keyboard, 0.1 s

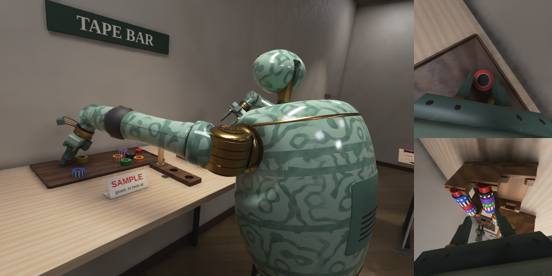R 122 189 1251, -70 68 -20, 66 53 -53, 52. L -524 322 827, -50 86 -6, -8 2 100, 40. Base. Camera 345, 2 22 97, 100 -8 0

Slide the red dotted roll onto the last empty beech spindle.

L> d2 r9 x4
